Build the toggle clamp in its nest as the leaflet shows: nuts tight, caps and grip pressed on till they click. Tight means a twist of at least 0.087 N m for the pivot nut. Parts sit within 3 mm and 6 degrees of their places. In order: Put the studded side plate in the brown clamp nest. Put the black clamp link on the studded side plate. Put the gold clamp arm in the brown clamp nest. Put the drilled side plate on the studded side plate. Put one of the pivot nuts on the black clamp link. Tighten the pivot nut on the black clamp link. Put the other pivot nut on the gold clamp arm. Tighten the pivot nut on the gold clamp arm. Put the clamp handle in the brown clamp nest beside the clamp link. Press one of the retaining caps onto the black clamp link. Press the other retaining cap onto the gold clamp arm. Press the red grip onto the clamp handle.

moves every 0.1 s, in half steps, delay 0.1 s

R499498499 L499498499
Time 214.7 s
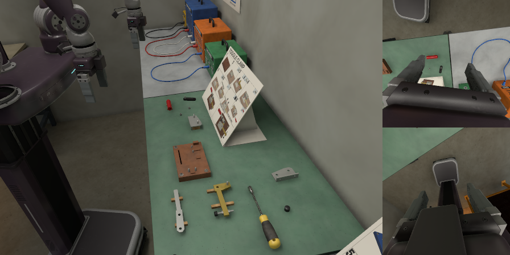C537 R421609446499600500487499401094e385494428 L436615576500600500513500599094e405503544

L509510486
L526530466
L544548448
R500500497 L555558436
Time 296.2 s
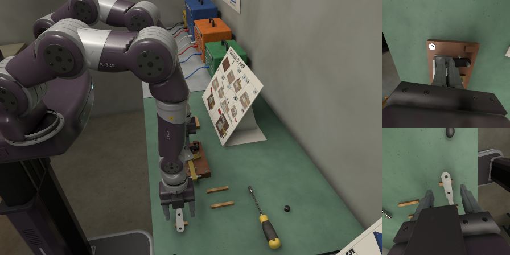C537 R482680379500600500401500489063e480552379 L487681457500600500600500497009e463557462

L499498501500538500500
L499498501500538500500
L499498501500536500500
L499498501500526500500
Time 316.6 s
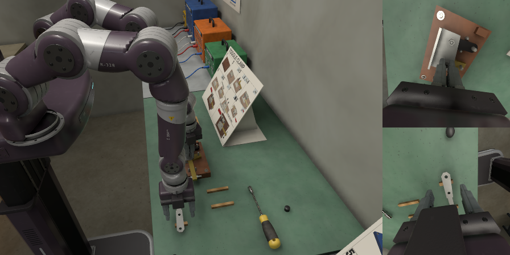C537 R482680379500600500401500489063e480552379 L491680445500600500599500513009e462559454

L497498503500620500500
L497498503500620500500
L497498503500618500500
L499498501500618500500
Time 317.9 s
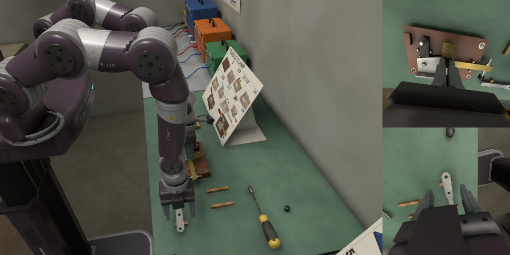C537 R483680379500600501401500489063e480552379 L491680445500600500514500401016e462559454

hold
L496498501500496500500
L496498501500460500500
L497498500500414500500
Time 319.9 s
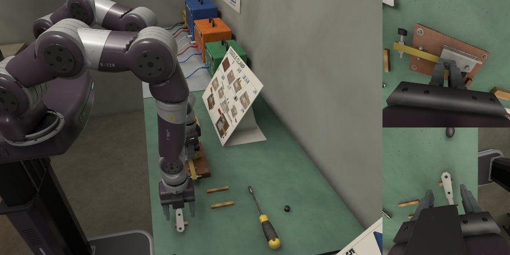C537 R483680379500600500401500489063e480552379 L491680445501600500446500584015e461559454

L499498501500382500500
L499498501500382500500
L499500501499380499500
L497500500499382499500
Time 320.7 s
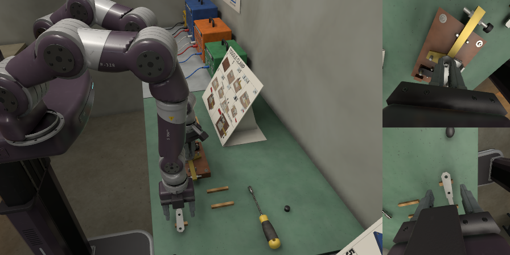C537 R483680379500600500401500489063e480552379 L491680446500600500420500441015e461559454

L499498501500494500500
hold
L497498500
hold
hold
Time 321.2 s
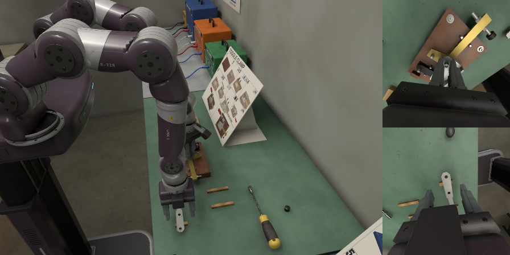C537 R483680379500600500401500489063e480552379 L491680445500600500421500438015e461559454

L499498501500500500485
hold
hold
hold
L499498501500518500500
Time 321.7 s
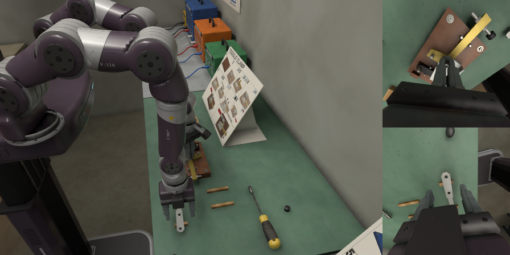C537 R483680379500600500401500489063e480552379 L491680445500600500421500438009e461559454

L499498501500562500500
L499498501500600500500
L499498501500618500500
L497498500500620500500
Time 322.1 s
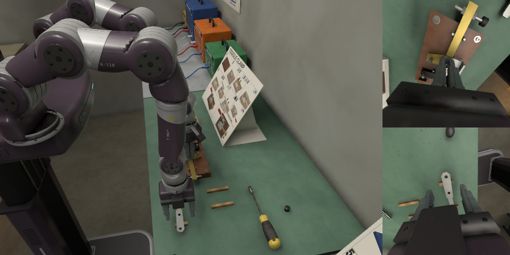C537 R483680379500600500401500489063e480552379 L491680445500600500400500495009e461559454

L497498500500620500500
L497498500500618500500
L499498501500620500500
L499498501500620500500
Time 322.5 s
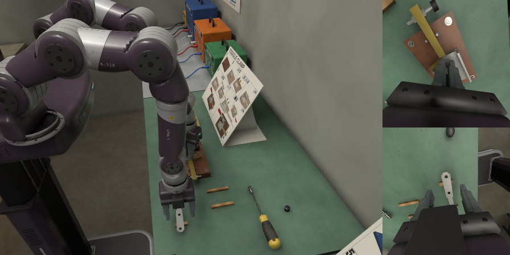C537 R483680379500600500401500489063e480552379 L491680445500600500424500565009e461559454

L499498501500620500500
L499498501500620500500
L497498503500620500500
L497498503500620500500
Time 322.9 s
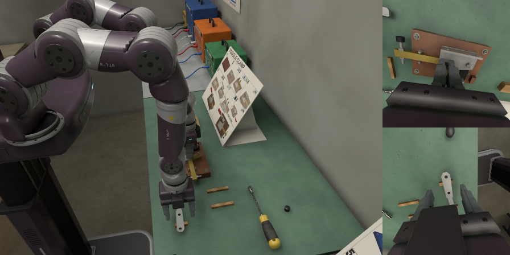C537 R482680379500600500401500489063e480552379 L491680445501600500502500600009e461559454

L497498500500618500500
L497498500500620500500
L497498503500618500500
L497498503500620500500
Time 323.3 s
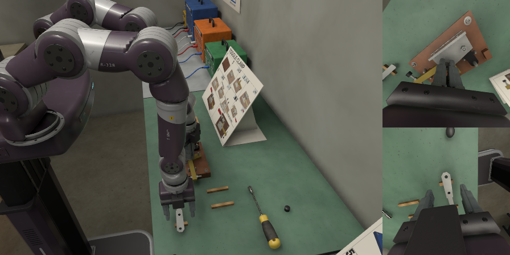C537 R483680379500600500401500489063e480552379 L491680445500600500578500563009e461559454

L499498501500620500500
L499498501500620500500
L499498501500618500500
L499498501500618500500
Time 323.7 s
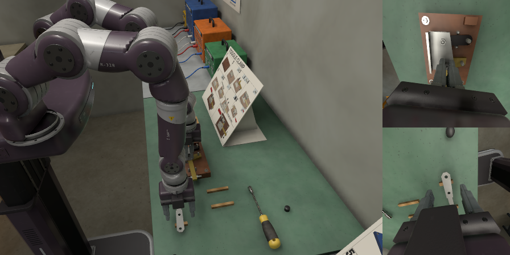C537 R482680379500600500401500489063e480552379 L491680445500600500598500480009e461559454

L499498501500618500500
L499498501500618500500
L499498501499620499500
L499498501499602499500
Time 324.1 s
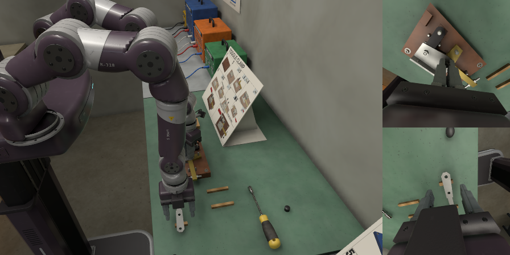C537 R482680379500600500401500489063e480552379 L491680445500600500548500412009e461559454

L499498501500556500500
hold
hold
L499498501499500499510
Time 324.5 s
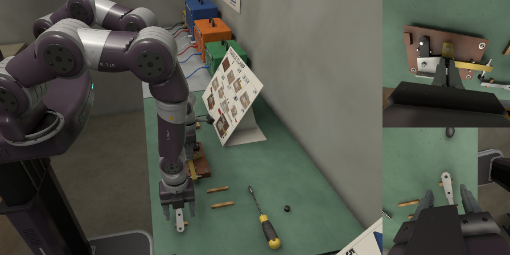C537 R482680379500600500401500489063e480552379 L491680445500600500514500401009e461559454

L499498501499500499506
L496500501500496500500
L496500501500460500500
L497498500500414500500
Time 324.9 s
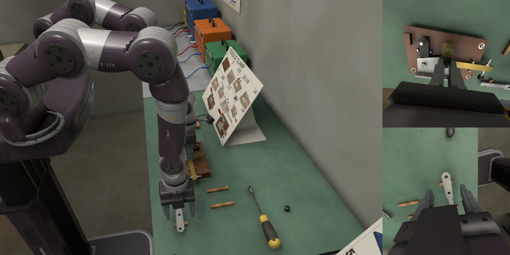C537 R483680379500600500401500489063e480552379 L491680445500600500518500402015e461559454

L499498501500388500500
L499498501500384500500
L497498503500380500500
L499498501500380500500
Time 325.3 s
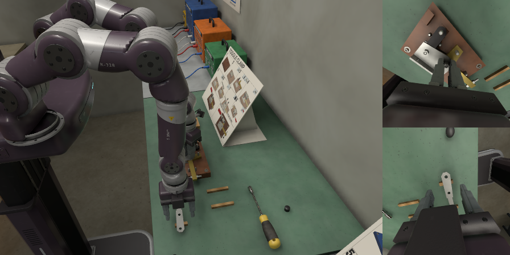C537 R483680379500600500401500489063e480552379 L491680445500600499583499444015e461559454

L497498500500380500500
L497498500500382500500
L497498500500380500500
L499498501500380500500
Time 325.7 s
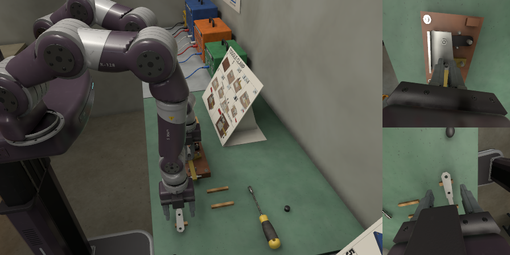C537 R483680379500600500401500489063e480552379 L491680445501600500596499528015e461559454

L499498501499380501500
L497498503499382501500
L497500503500382500500
L497500500500382500500
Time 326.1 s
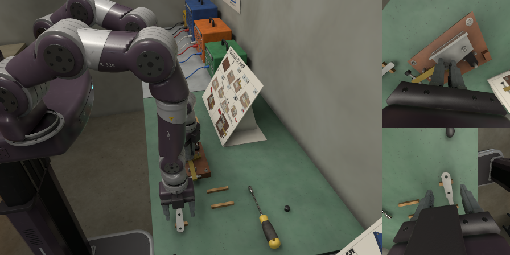C537 R483680379500600500401500489063e480552379 L491680446500600500540500592015e461559454

L497498500500382500500
L499498501500380500500
L499498501499380499500
L499498501499382499500
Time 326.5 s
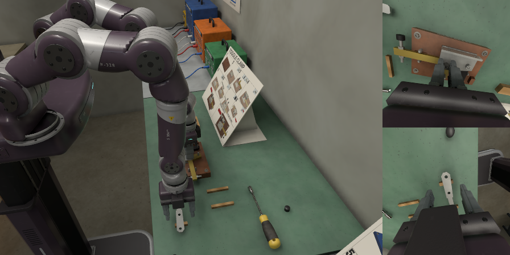C537 R482680379500600501401500489063e480552379 L491680445500600500456500590015e461559454

L497498500500380500500
L497498500500380500500
L499498501499380499500
L499498501499380499500
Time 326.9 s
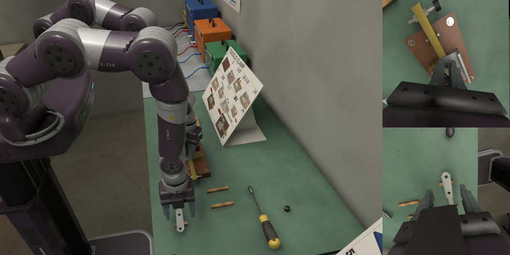C537 R483680379500600500401500489063e480552379 L491680445500600500403500524015e461559454

L497498503500380500500
L496498501500384500500
L497498500500420500500
L497498500500466500500
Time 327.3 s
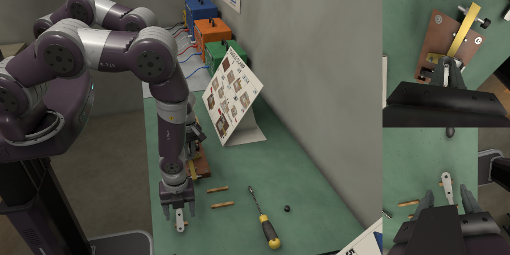C537 R483680379500600500401500489063e480552379 L491680445500600500419500441015e461559454

L499498501
hold
L499498501499502499485
hold
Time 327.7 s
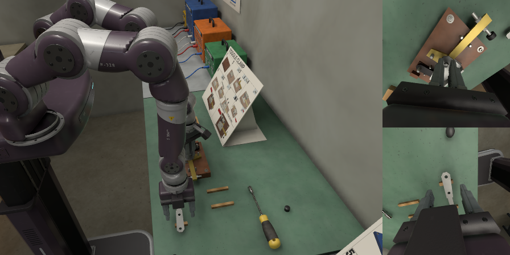C537 R483680379500600500401500489063e480552379 L491680445500600500421500438015e461559454

L499498501500500500500
hold
L499498501500502500500
L499498501500538500500
